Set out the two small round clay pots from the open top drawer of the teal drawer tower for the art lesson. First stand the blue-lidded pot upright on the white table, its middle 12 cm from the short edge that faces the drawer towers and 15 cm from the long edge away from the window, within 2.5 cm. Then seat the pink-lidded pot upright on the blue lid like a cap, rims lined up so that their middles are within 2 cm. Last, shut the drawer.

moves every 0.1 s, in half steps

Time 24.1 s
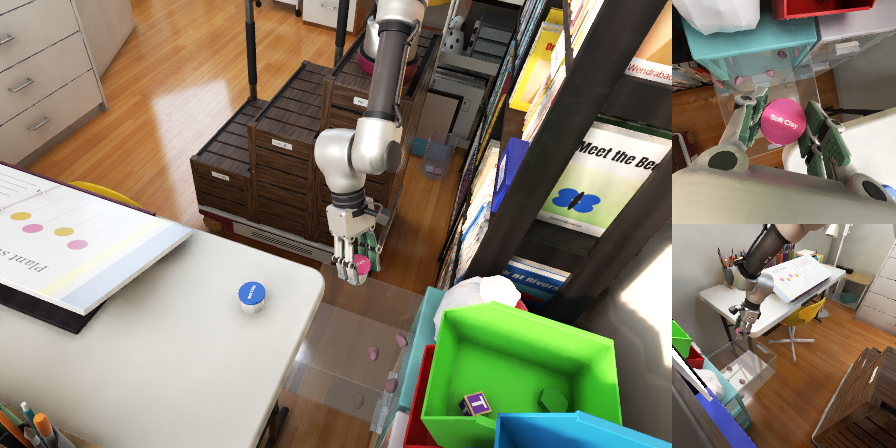C547 R526677390523591465425494434048

R403438483500502500500
R393452482500506500500
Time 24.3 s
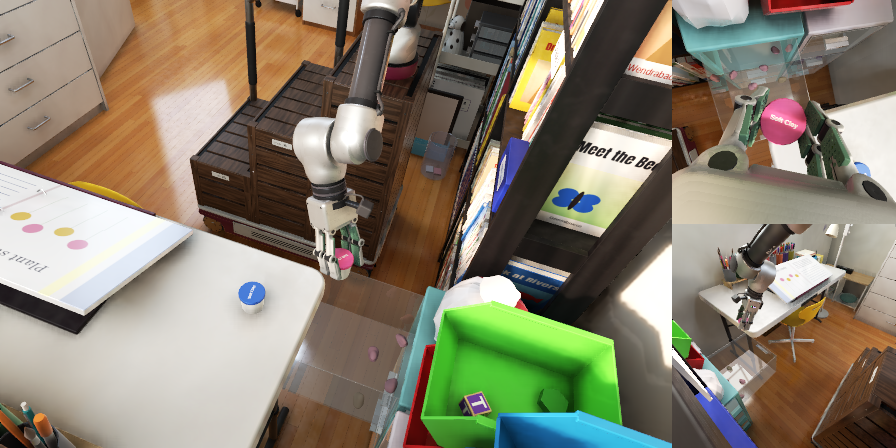C547 R516672387523591465424494435048

R390462483500508500500
R387470483501510501500
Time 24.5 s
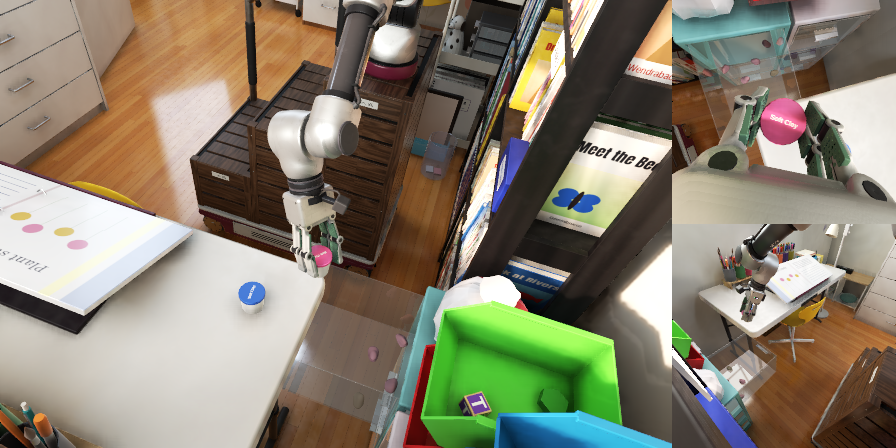C547 R505668385522591465423494437048

R386478484500510503500
R387484483499510501500
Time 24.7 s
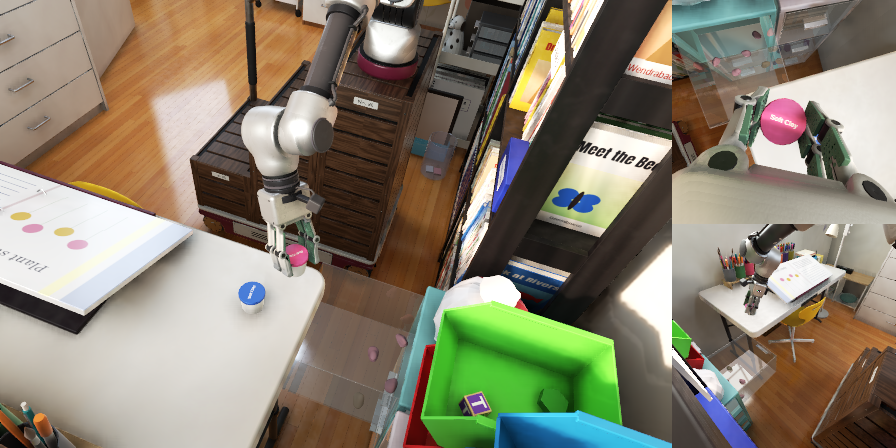C547 R493667384520591464420494440048

R391486484499512501500
R406490486500510500500
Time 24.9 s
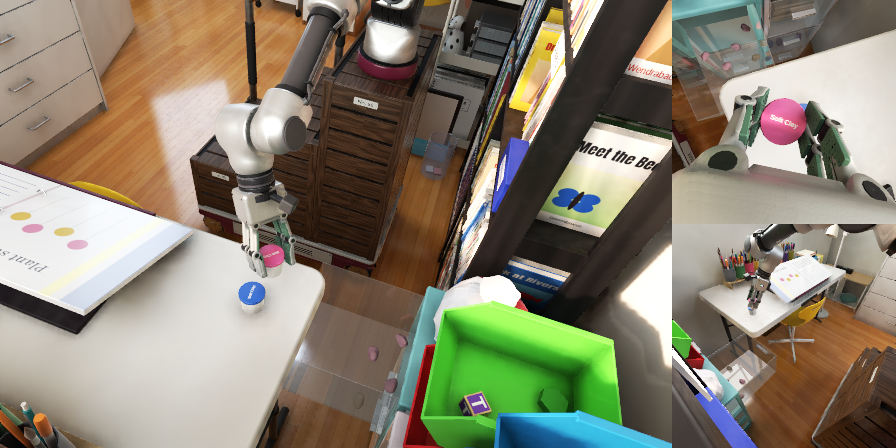C547 R482666382519591464418494443048

R426494490499508501500
R456496496
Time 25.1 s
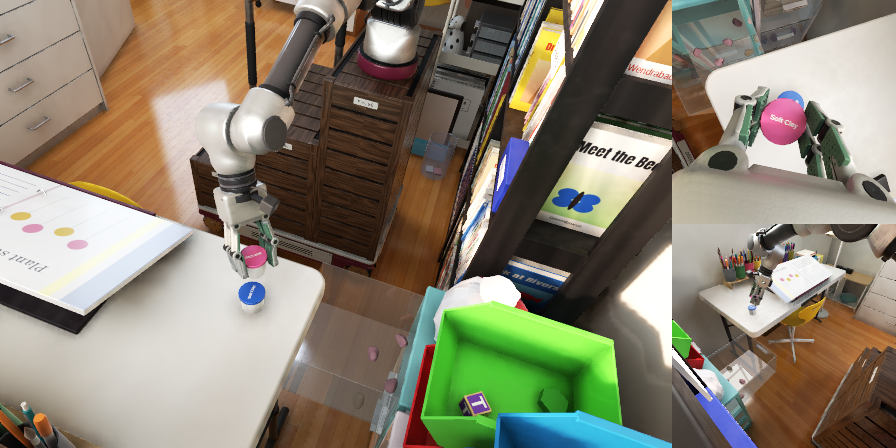C547 R475666380518591463417494445048

R483496498
R499496501500502500500
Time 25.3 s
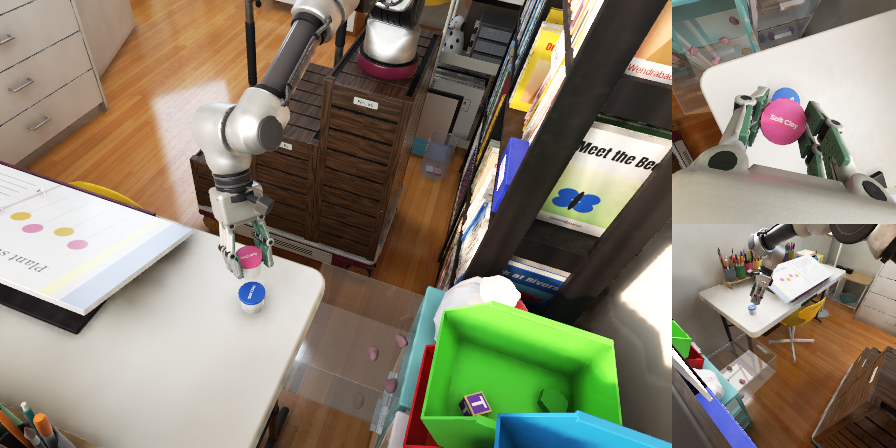C547 R475666380517591463417493445048

hold
hold
hold
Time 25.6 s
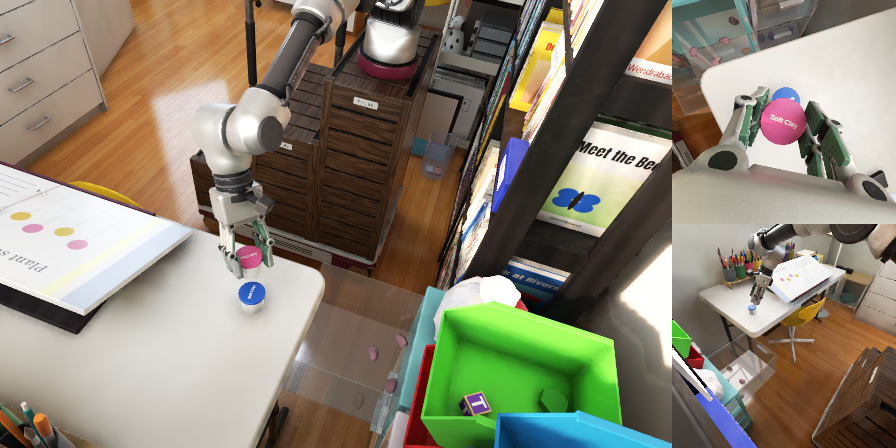C547 R475666380517591463416494446048

R499496501
R500496497
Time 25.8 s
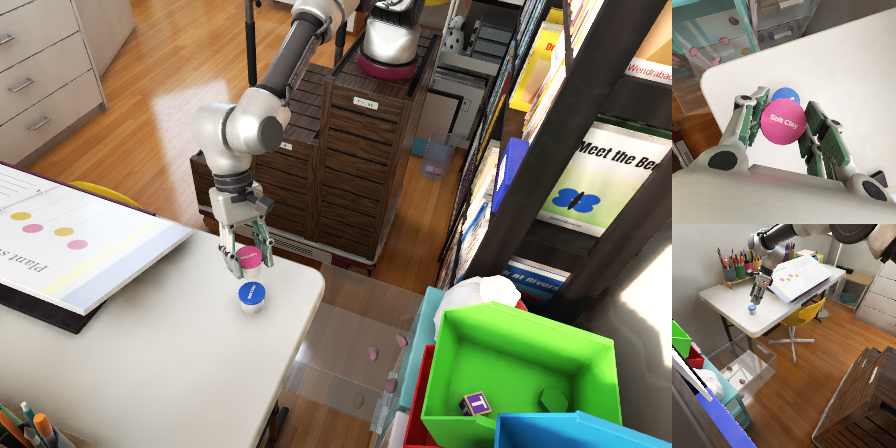C547 R475666380517591463416494446048

R505502483
R508508467
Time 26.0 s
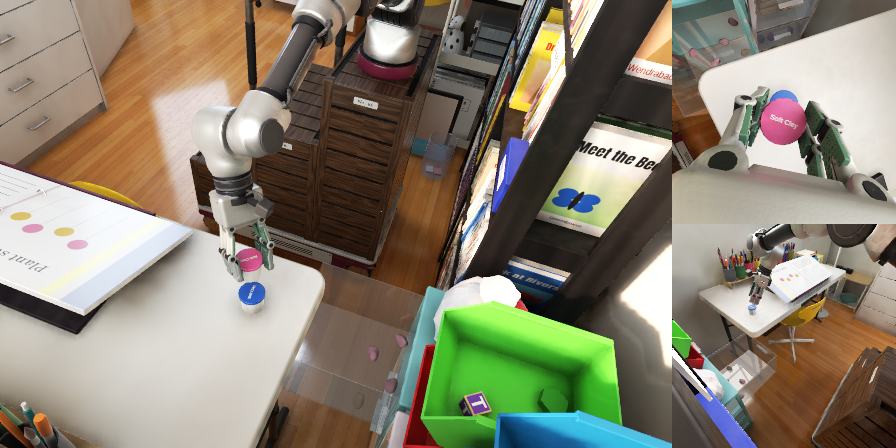C547 R475666378517591463416494446048

R508520464
R506528476
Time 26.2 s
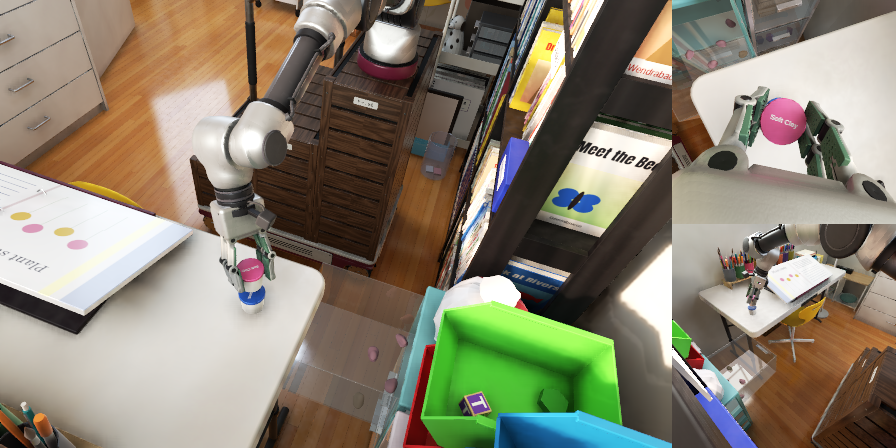C547 R476669374517592464416494446048

R502528489
R500522497497500500523
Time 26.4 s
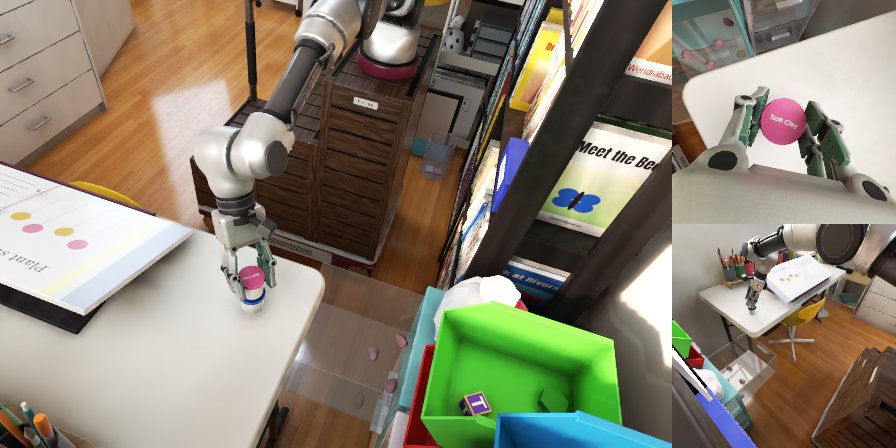C547 R476672373517591463416494446048

hold
R499502504
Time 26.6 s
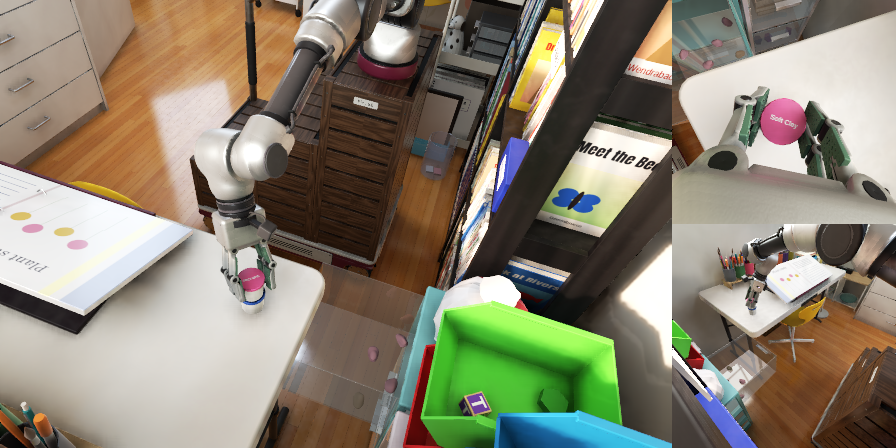C547 R476673373517591462416493446049

hold
hold
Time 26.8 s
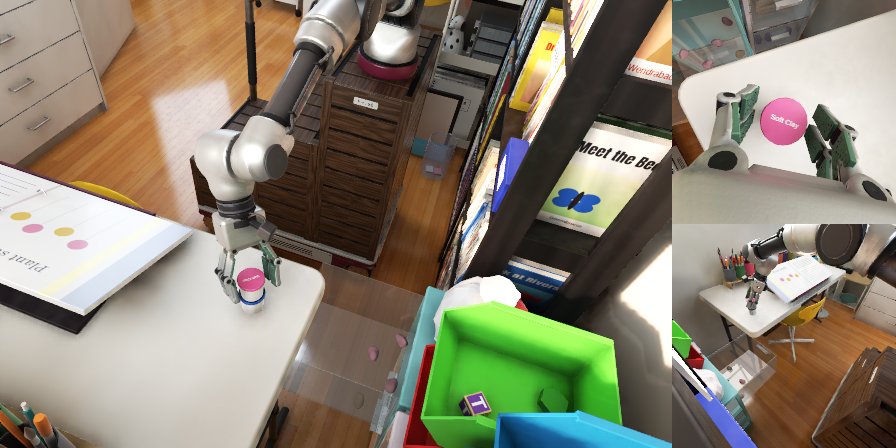C547 R476673373517591463416493446071

hold
hold
hold
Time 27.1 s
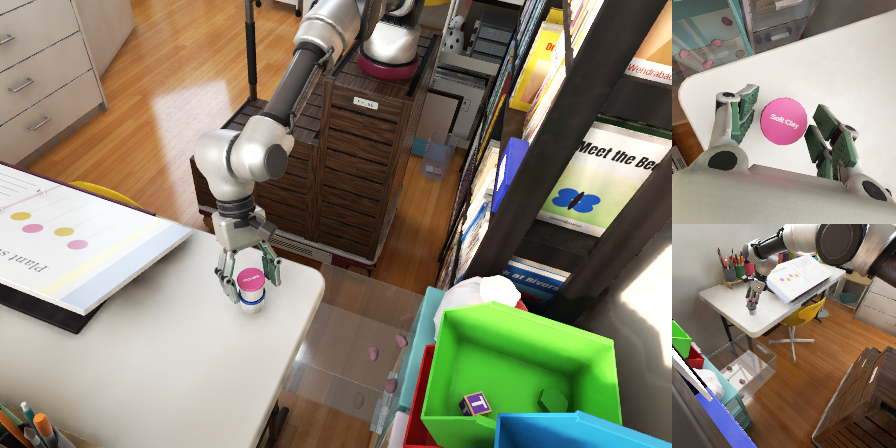C547 R476673373517591463416493446071

R496460510
R494426519
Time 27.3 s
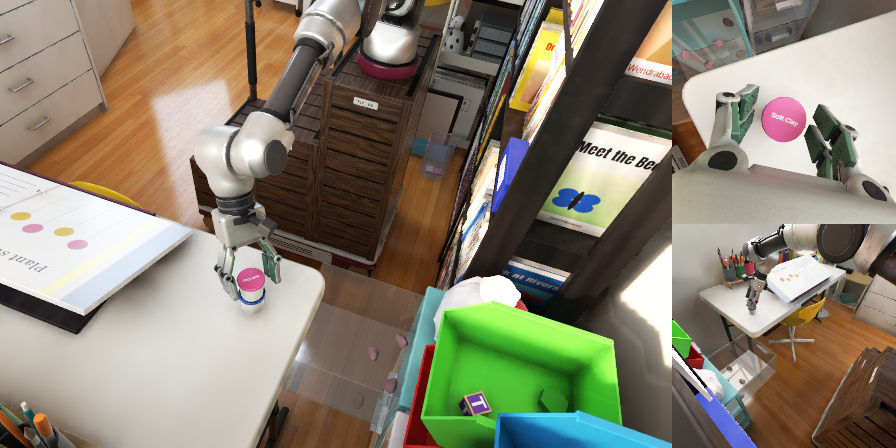C547 R476669374517591462416493446071

R493408529500500497500
R500428540501500496500
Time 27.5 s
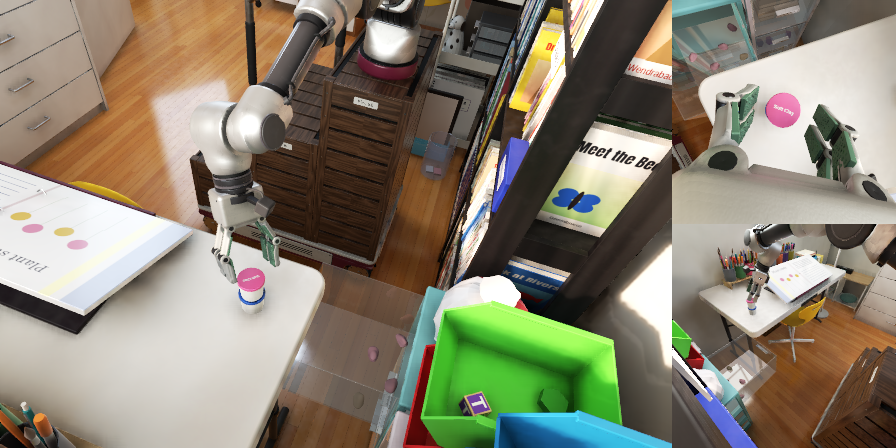C547 R475660377518591462416494446071

R507462562499502492500
R516496584499504486460
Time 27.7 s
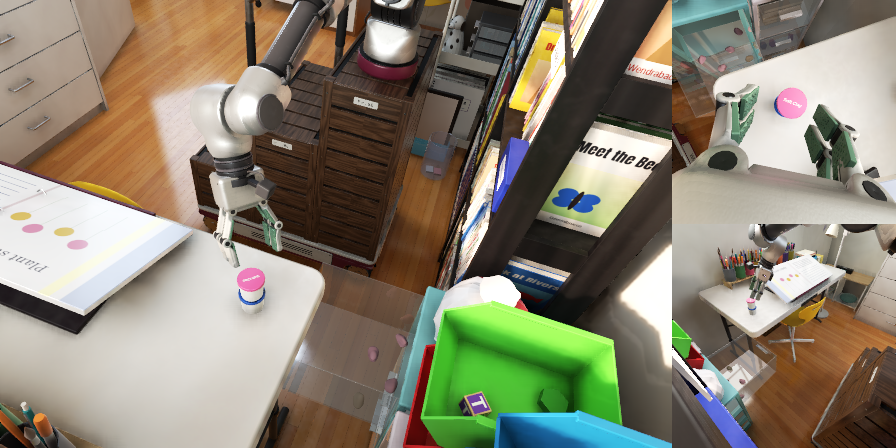C547 R477658383520590462416496447071

R522526599499504483460
R526542603500504482460
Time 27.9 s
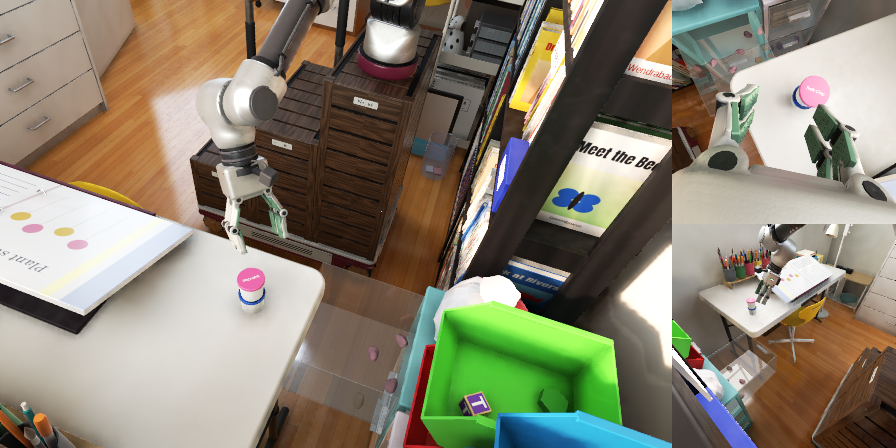C547 R479661393525589461415501448071

R528554605500504482500
R527558602500504482460
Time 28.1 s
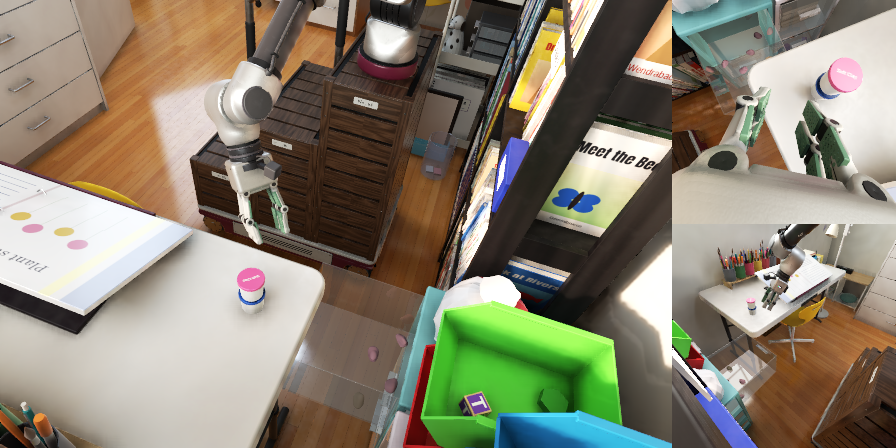C547 R482667404529587460414506450033

R527562599500504482460
R527566596500504482472
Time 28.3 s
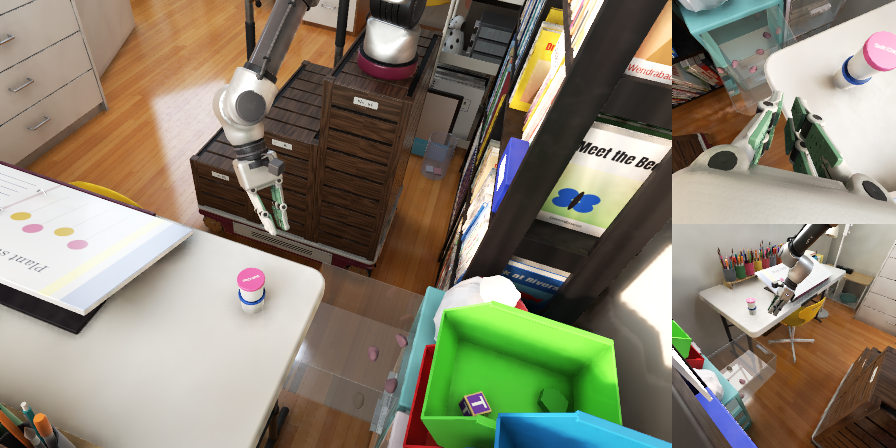C547 R485674414534585459413511451003

R525574589500506482500
R523584579500506482500
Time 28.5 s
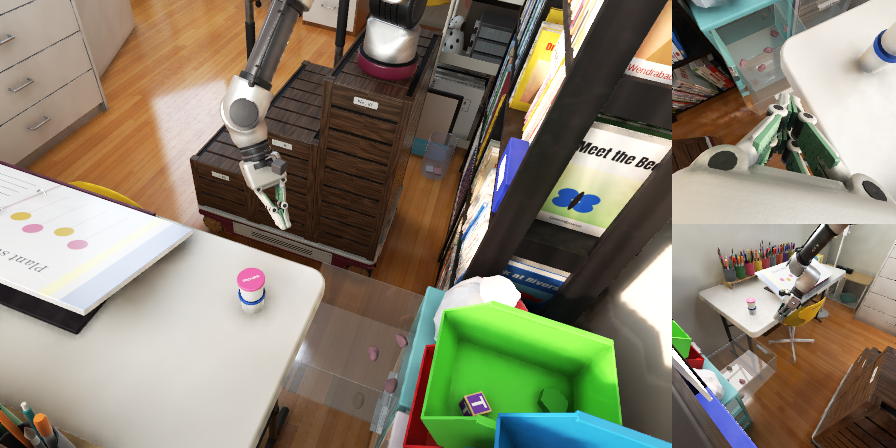C547 R487681422538583458413516453000

R518596561500506482500
R513606543500508482500
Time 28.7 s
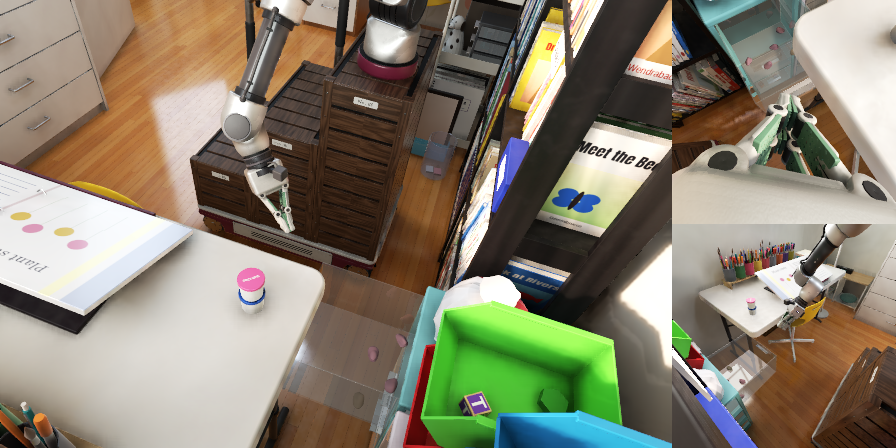C547 R489692428542580457413522455000

R507612522499508483500
R503614508498508485500
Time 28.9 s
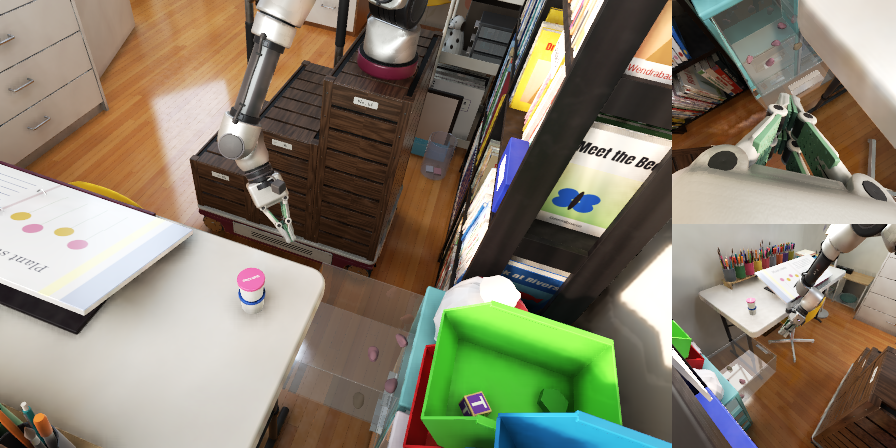C547 R490704429545577456413526458000

R503614497496508486500
R506614490496508486500
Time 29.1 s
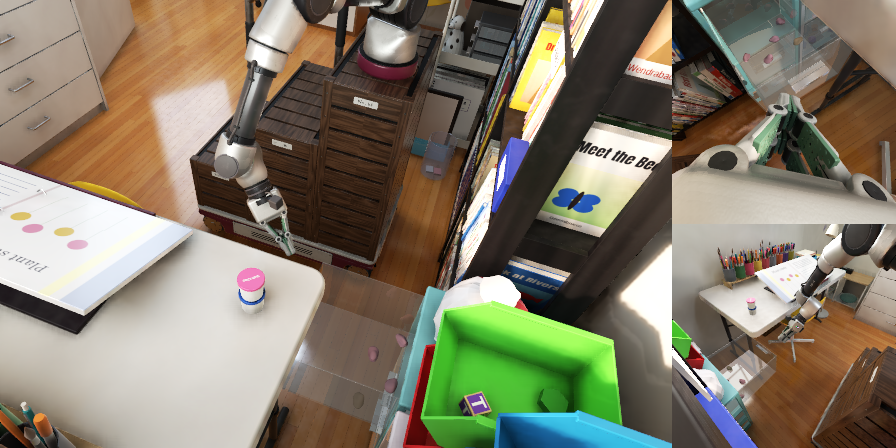C547 R490716429548575454414531460000

R516612482495508488500
R527604479496508489500
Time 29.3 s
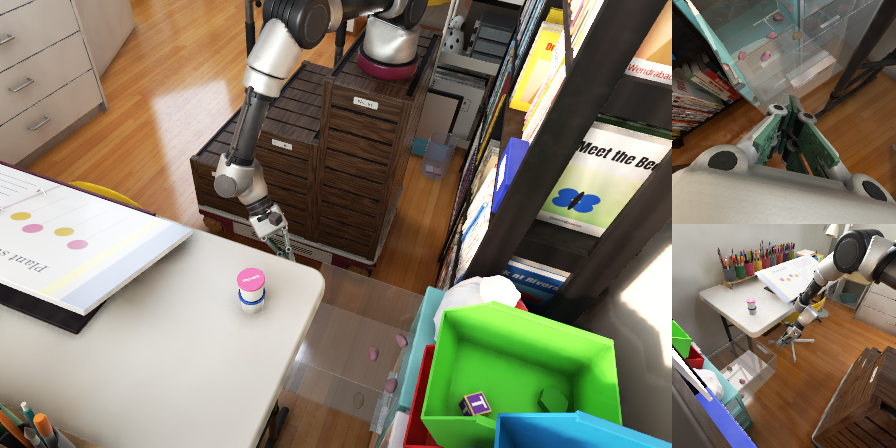C547 R492727427550572452414534462000

R544580478
R551552479
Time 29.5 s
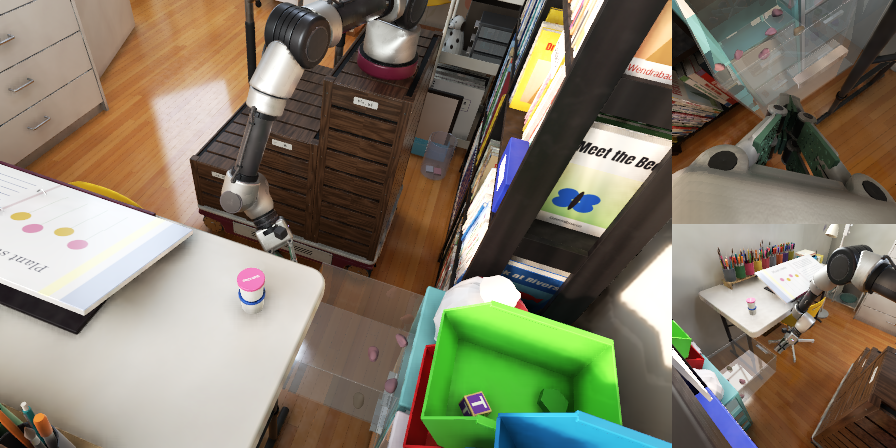C547 R497735425551571451415536462000

R537524485
hold
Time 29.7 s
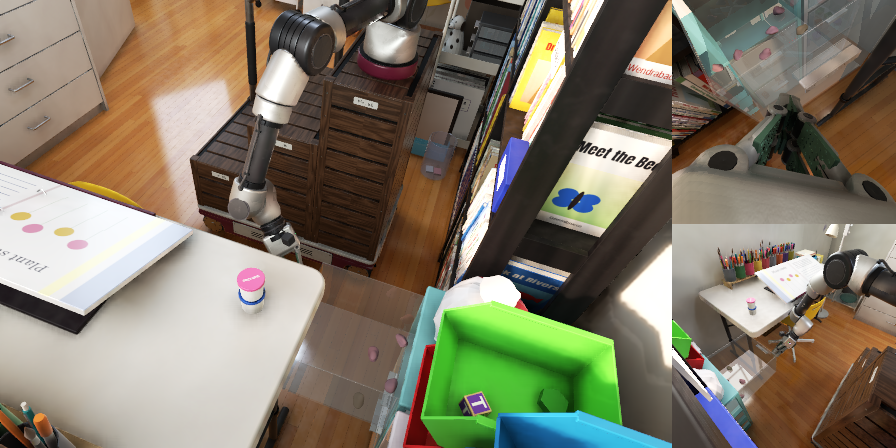C547 R500738423551571451414535463000

hold
hold
hold
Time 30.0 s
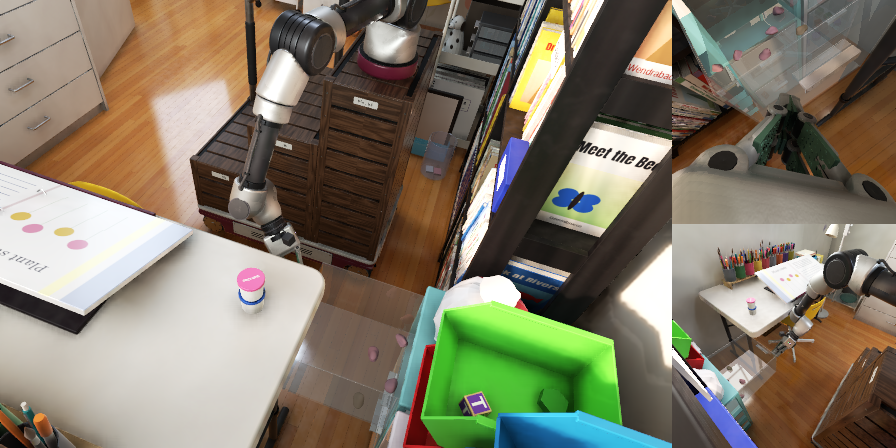C547 R500738423550571451414535463000

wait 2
R500498500
hold
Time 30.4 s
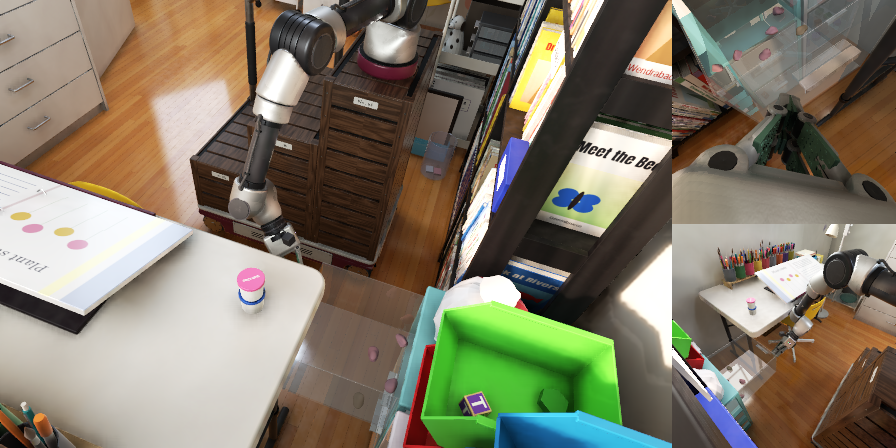C547 R500738423550571451414535463000

hold
hold
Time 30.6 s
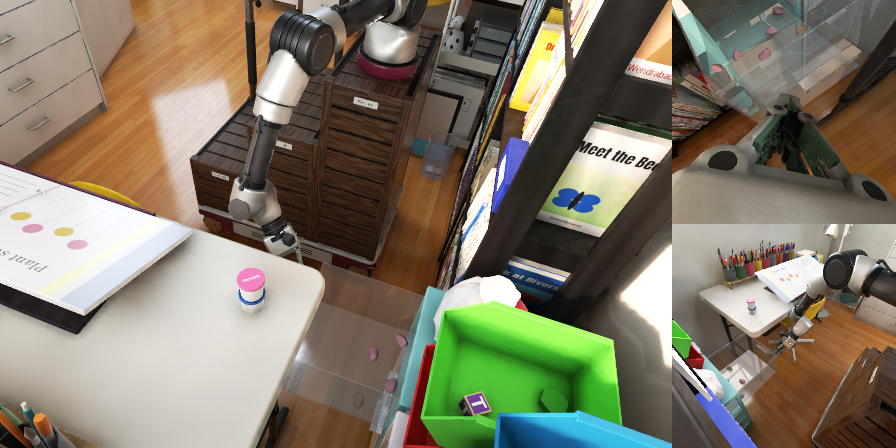C547 R500738423550571451414535463000

R518496495
R536496489
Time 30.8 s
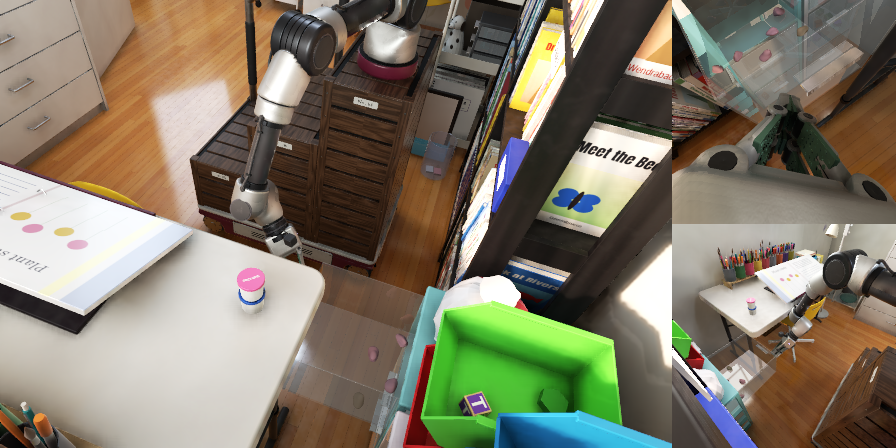C547 R503738422551571451414535463000

R554496484
R561496479
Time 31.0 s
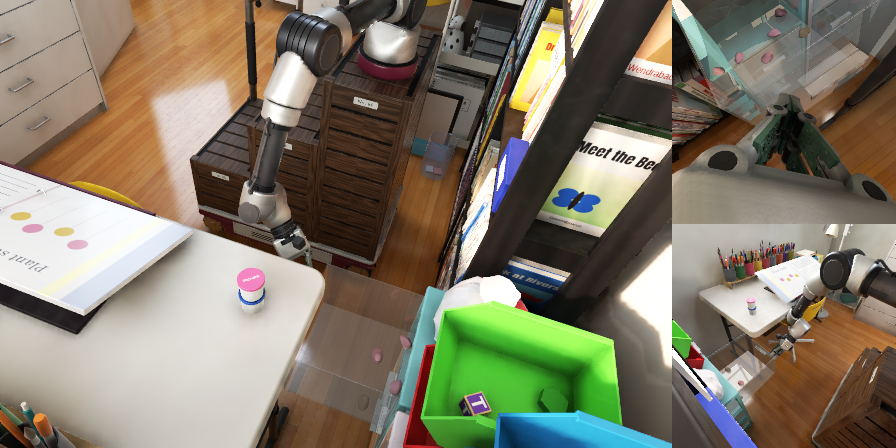C547 R508738420550571451414535463000

R572496476
R581496472
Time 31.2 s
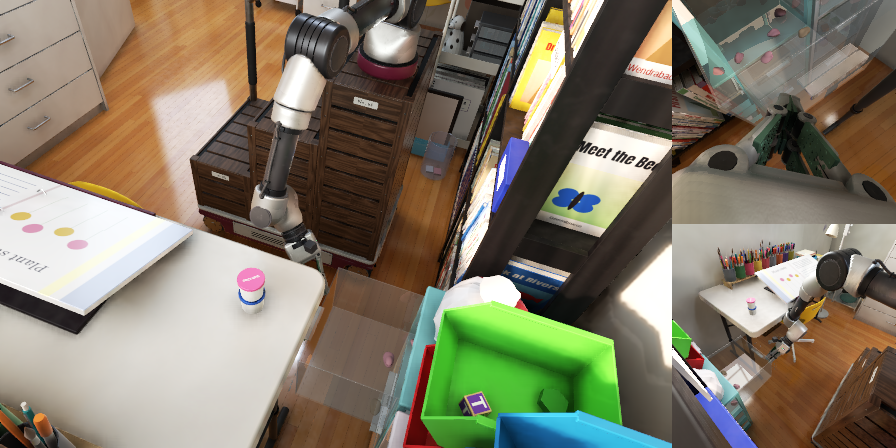C547 R516738418550571451414535463000

R590496470
R599496467
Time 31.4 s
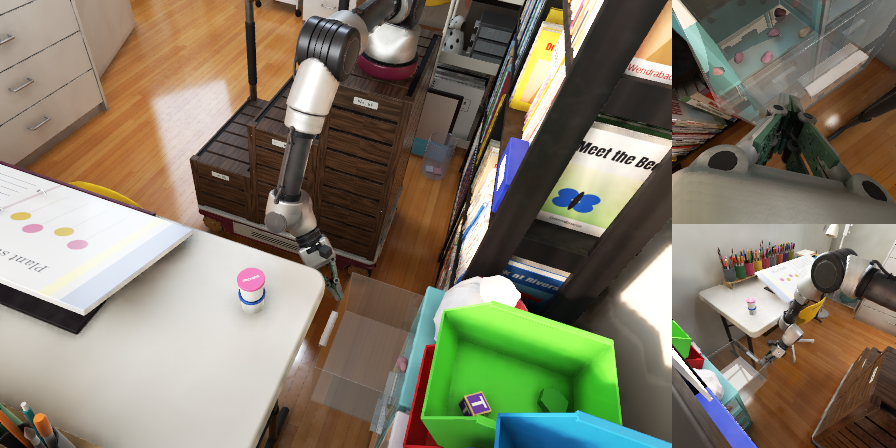C547 R525738414550571451414535463000

R603496465
R604496464
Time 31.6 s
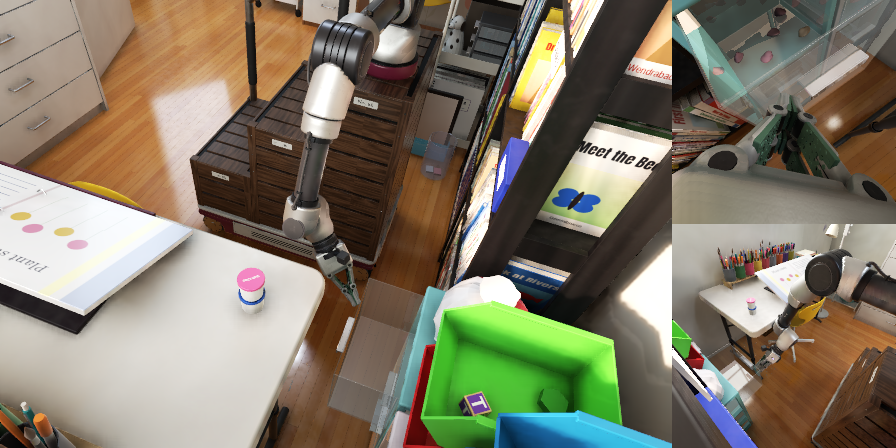C547 R536738411550571451414535463000

R599494467
R593494470
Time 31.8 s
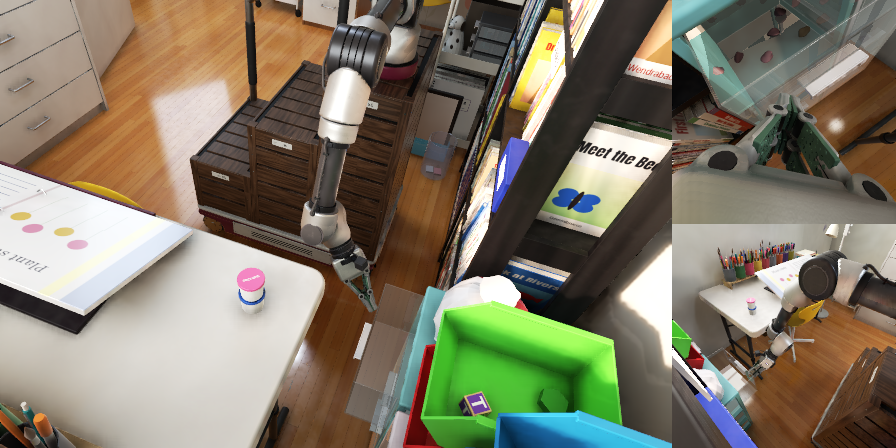C547 R546738407550571451414535463000

R583494472
R575496476
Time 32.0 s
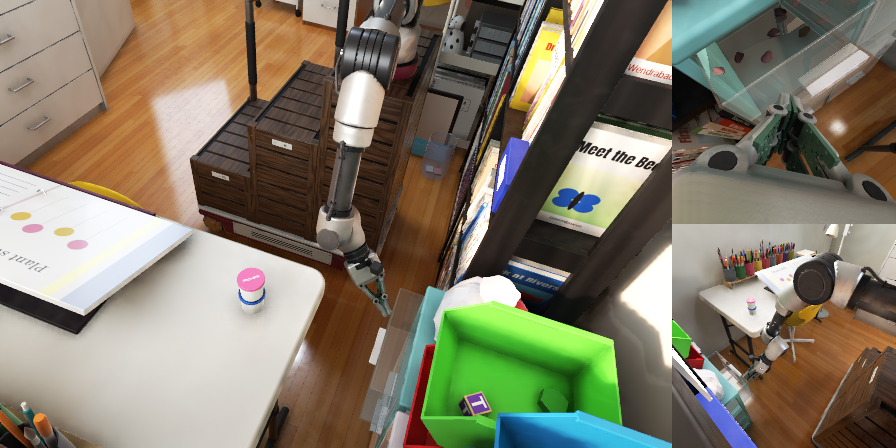C547 R554738404550571451414535463000

R564496479
R553496483
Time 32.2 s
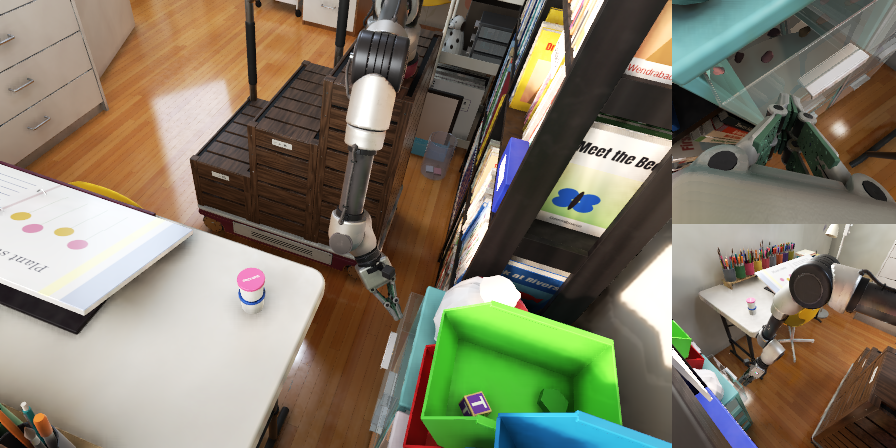C547 R561738402550571451414535463000

R542496486499500499500
R533496489
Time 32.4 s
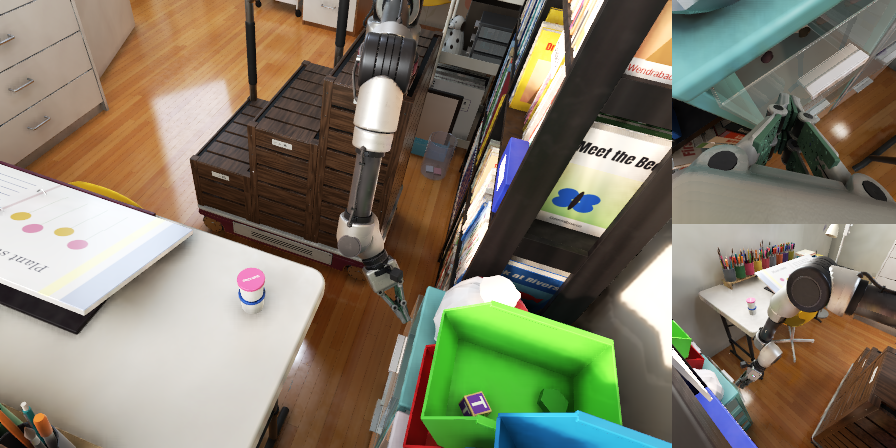C547 R565738401550571451414535463000

R525496493
R517496496
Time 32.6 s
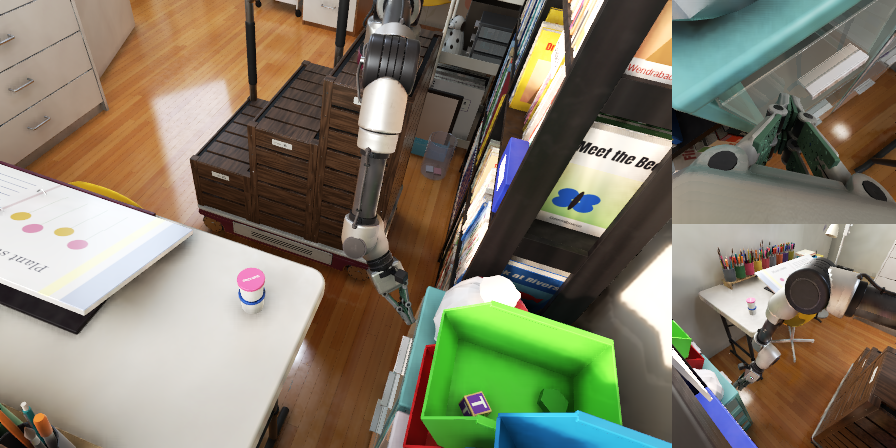C547 R567738400550571451414535463000

R510496498
R504496501
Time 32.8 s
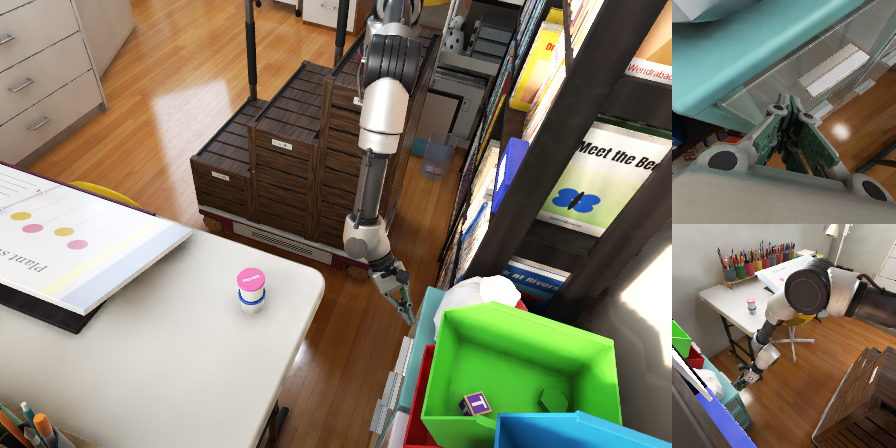C547 R567738400550571450414535463000

hold
hold
R477484517
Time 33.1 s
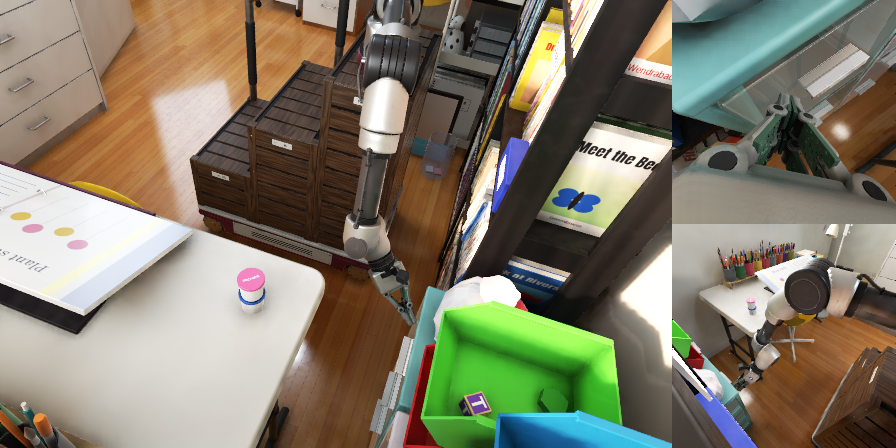C547 R567738400550571450414535463000

R448474534500498500540
R421464547500500500540
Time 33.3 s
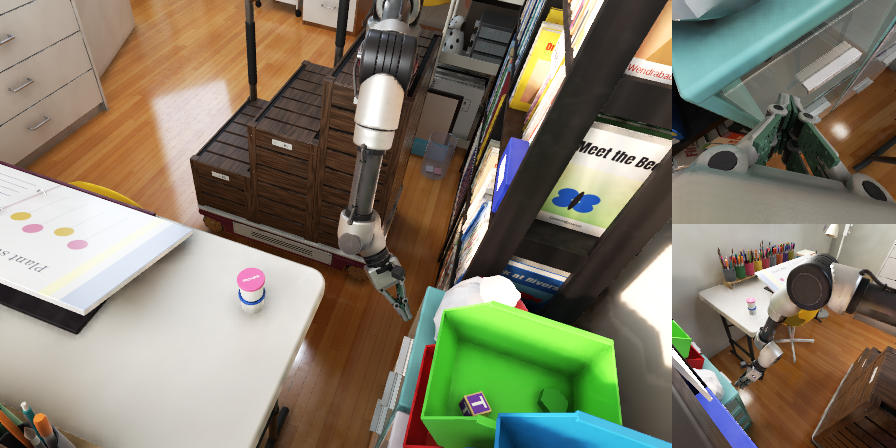C547 R563735403550571450414535463000

R414464552500500500540
R421466547500498500540
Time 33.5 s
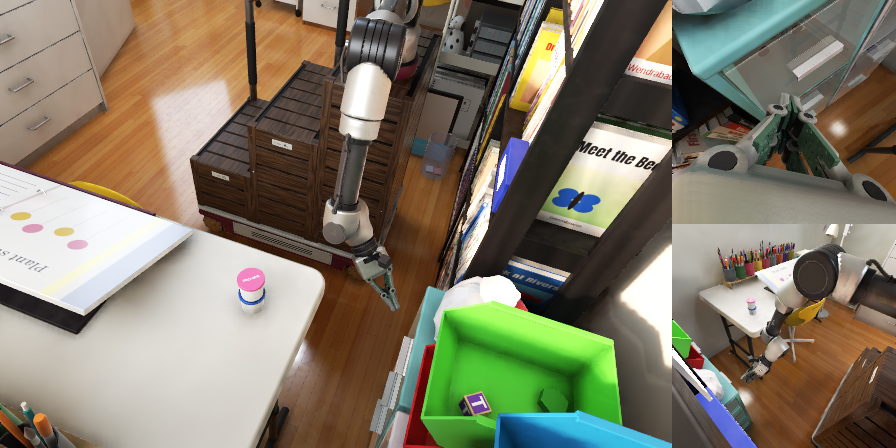C547 R554732408550571450414535463003

R437474541500498500540
R463484523500500500540
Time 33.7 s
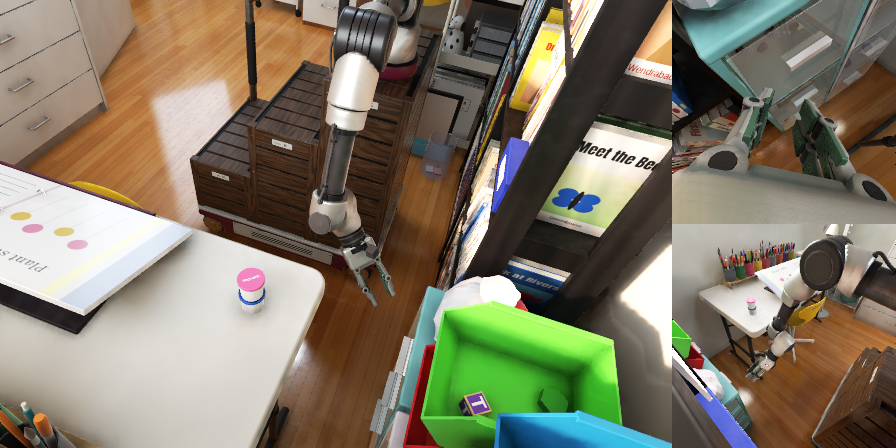C547 R548729412550571451414535462042

R485492511501500499540
R499496501500500500540
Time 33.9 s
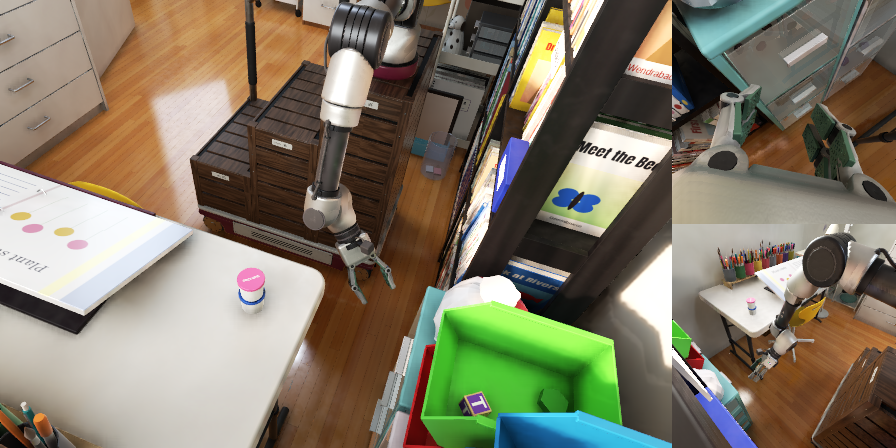C547 R546729413551571451414535463078

R499496501500500500534
hold
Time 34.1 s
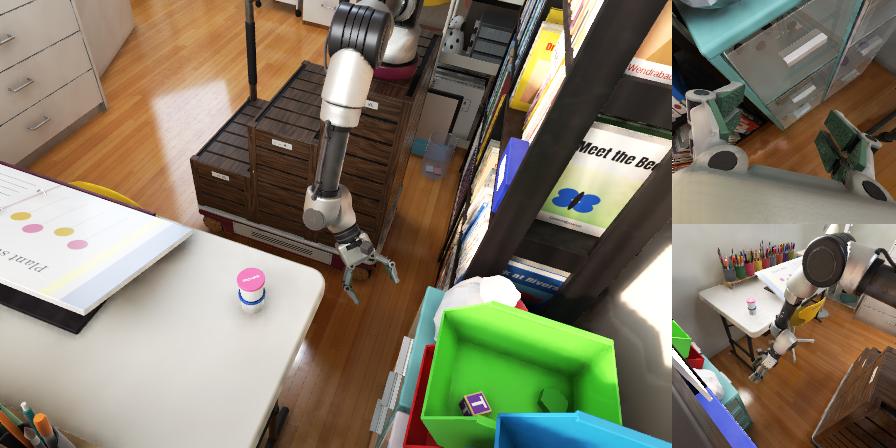C547 R546729413550571450414535463106

hold
hold
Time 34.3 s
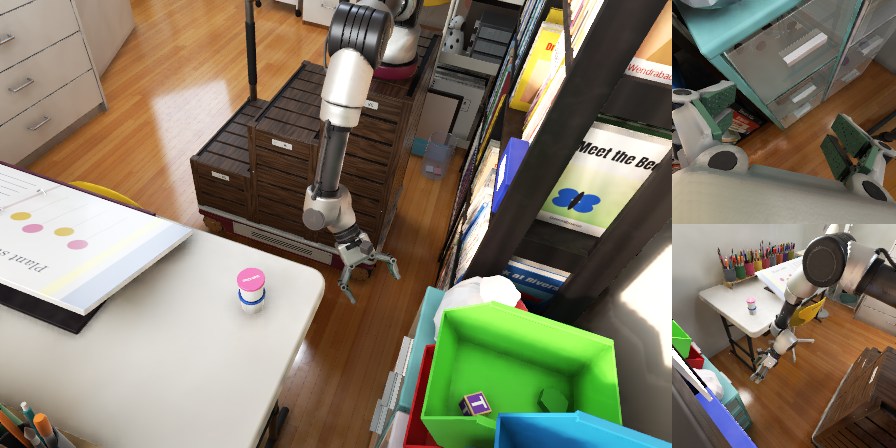C547 R546729413550571451414535463112

hold
hold
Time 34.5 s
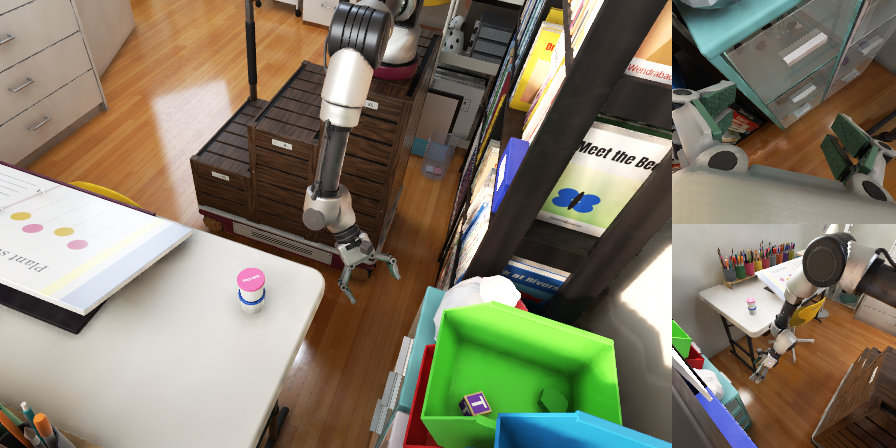C547 R546729413550571451414535463112

hold
hold
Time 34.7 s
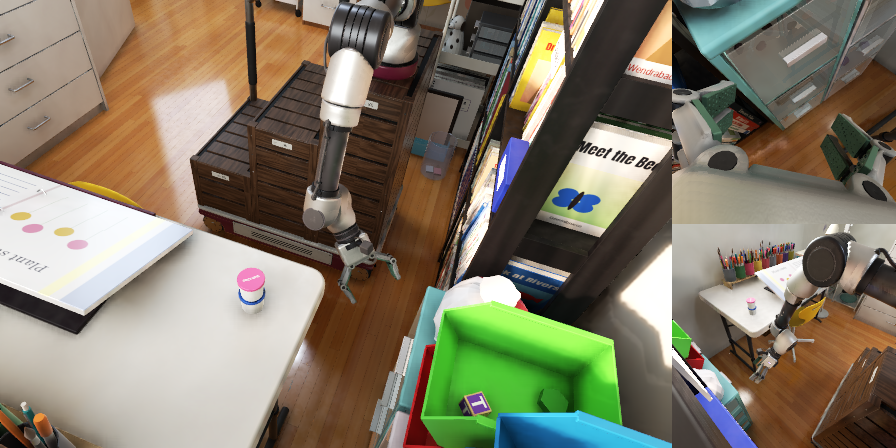C547 R546729413550571451414535463112

hold
hold
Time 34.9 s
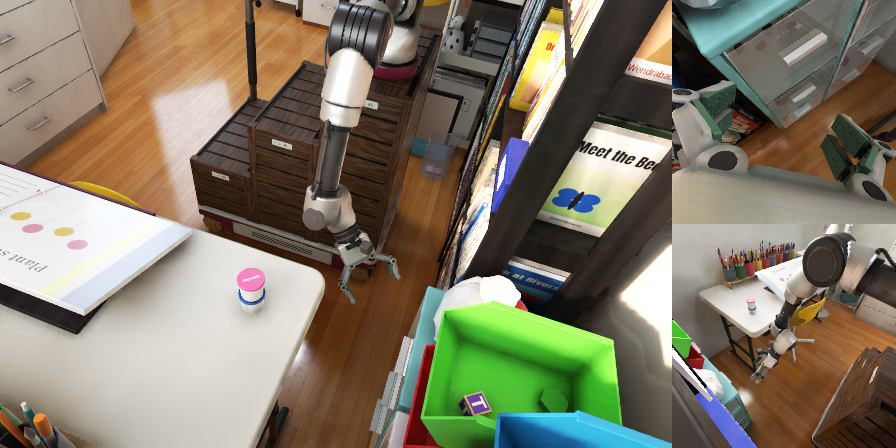C547 R546729413550571451414535463112

done
